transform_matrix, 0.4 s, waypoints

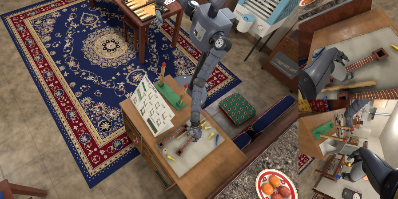R 438 -200 430, 79 21 -57, -26 97 0, 30, tips 15 16 124, 15 78 125, 6 43 74, -10 40 66, -21 39 60. L 485 667 66, 32 -8 -94, 40 -89 21, 23, tips 15 -20 124, 15 -74 125, 6 -43 74, -10 -40 66, -22 -40 59. Base. Camera 1030 949 1499, -23 -44 -87, -91 41 4
right matrix: -0.553 -0.259 0.792 0.438 -0.149 0.966 0.211 -0.200 -0.820 -0.001 -0.573 0.430; gripper: 0.030; thumb: 0.015 0.016 0.124; index: 0.015 0.078 0.125; middle: 0.006 0.043 0.074; ring: -0.010 0.040 0.066; little: -0.021 0.039 0.060
left matrix: 0.856 0.405 0.321 0.485 0.451 -0.889 -0.080 0.667 0.253 0.214 -0.944 0.066; gripper: 0.023; thumb: 0.015 -0.020 0.124; index: 0.015 -0.074 0.125; middle: 0.006 -0.043 0.074; ring: -0.010 -0.040 0.066; little: -0.022 -0.040 0.059
base: 0.000 0.000 0.000

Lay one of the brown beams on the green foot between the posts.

right matrix: -0.553 -0.259 0.792 0.437 -0.149 0.966 0.211 -0.200 -0.819 -0.001 -0.573 0.430; gripper: 0.031; thumb: 0.014 0.015 0.124; ring: -0.010 0.040 0.067; little: -0.021 0.039 0.059
left matrix: 0.856 0.404 0.322 0.486 0.449 -0.890 -0.077 0.667 0.255 0.210 -0.944 0.026; index: 0.015 -0.073 0.125; little: -0.021 -0.040 0.059
